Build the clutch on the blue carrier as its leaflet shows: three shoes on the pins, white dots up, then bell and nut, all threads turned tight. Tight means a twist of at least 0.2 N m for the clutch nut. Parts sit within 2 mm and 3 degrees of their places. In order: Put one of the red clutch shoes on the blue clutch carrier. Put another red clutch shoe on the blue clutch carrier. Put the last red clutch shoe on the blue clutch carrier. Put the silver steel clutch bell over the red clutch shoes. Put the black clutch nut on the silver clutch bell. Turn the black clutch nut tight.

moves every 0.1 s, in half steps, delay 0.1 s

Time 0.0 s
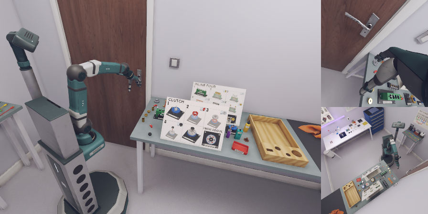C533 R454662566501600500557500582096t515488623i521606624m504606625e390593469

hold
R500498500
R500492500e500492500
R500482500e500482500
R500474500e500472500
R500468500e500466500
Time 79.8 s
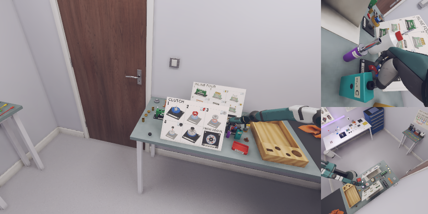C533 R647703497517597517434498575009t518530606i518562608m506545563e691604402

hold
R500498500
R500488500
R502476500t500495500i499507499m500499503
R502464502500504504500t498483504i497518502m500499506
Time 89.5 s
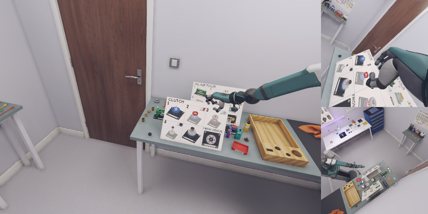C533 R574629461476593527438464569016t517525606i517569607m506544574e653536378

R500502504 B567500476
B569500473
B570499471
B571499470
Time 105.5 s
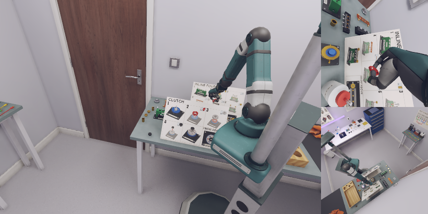C533 R612663531532594508454508589003t517532607i518556609m507545562e613533459

R524484502515528517500
R524484500515528517500
R526482500515528519500
R528482503515528519500
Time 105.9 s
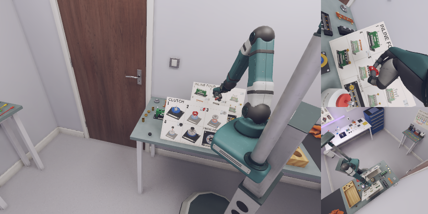C533 R617659531521597513474493596003t517532607i518556609m507545562e616532457

R530480503517526517500
R530480503517526517500
R530478503517526519500
R532478503517524519500
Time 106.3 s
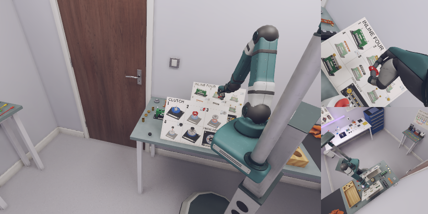C533 R622655532511597522497478598003t517532607i518556609m507545562e618531454

R526482504514518514500
R514492502507508507500
R504498499502502500500
hold
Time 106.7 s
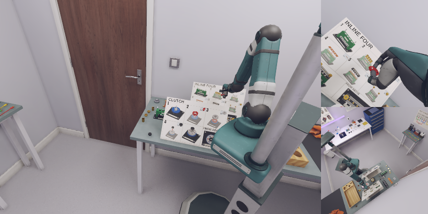C533 R627651533504595530512470594003t517532607i518556609m507545562e620530453

hold
B497500501
B488500506
B476500512
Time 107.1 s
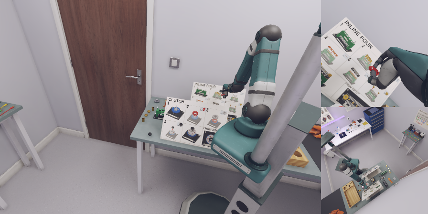C533 R627652533504595530512470594003t517532607i518556609m507545562e620530453

B463499518
R503498496 B453499524
B445499527
B440498529
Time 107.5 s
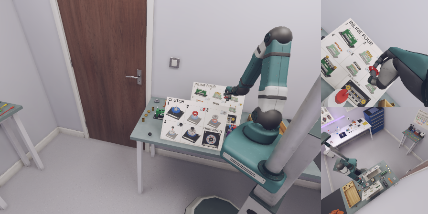C533 R631652519503595530506470595003t517532607i518556609m507545562e630530436

B437498531
B438498529
B441498527
B447499525
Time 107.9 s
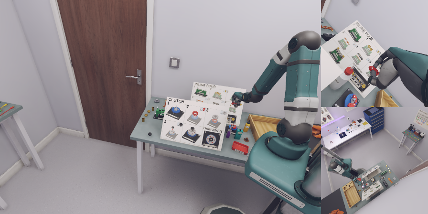C533 R638651499500595531497469595003t517532607i518556609m507545562e645530416

B456499520
B466499516
B478500510
hold
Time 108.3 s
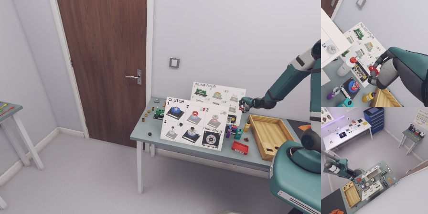C533 R643651486498595531492469595003t517532607i518556609m507545562e653530407

hold
hold
hold
hold
